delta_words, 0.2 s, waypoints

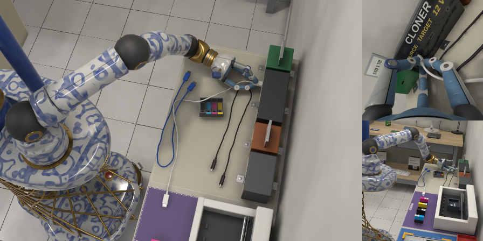R 191 1267 730, 86 19 -48, -22 98 0, 2, tips 0 -14 144, 4 5 143, -6 5 143. Base. Camera 1303, -3 90 43, 100 4 0

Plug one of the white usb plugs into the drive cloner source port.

R right 7 down 2 near 4 tipaway 0 open 30t500527482i469479467m531481469 B500500500
